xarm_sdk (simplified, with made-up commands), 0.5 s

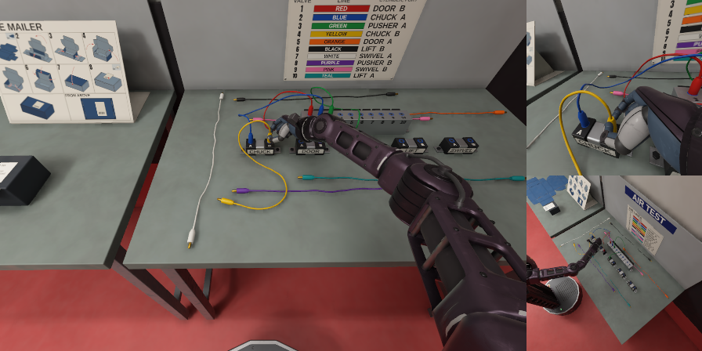R 682 -18 50, 0 73 -68, 100 1 2, 4, tips 19 26 91, 16 46 92, 6 38 52, -8 36 47, -18 35 43. Base. Head 0 50. Camera 129 -1 532, 64 0 -77, 0 -100 0
arm.set_servo_cartesian([681.8, -18.0, 50.5, 178.7, -47.3, 91.5])
arm.set_gripper_position(39)
arm.move_thumb(19.0, 25.9, 91.2)
arm.move_index(15.5, 46.4, 91.8)
arm.move_middle(5.6, 38.0, 52.5)
arm.move_ring(-8.1, 36.1, 47.1)
arm.move_little(-18.0, 34.6, 42.7)
base.move(0.0, 0.0, 0.0)
head.move(0.0, 49.9)

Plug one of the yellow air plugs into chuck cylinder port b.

arm.set_servo_cartesian([680.7, -18.0, 52.0, 179.3, -47.3, 91.1])
arm.set_gripper_position(0)
arm.move_thumb(15.4, 47.0, 76.0)
arm.move_index(20.9, 25.4, 75.0)
arm.move_middle(5.7, 37.2, 53.1)
arm.move_ring(-8.2, 36.3, 47.0)
arm.move_little(-17.4, 33.9, 43.3)
base.move(0.1, -0.1, 0.0)
head.move(0.1, 50.0)
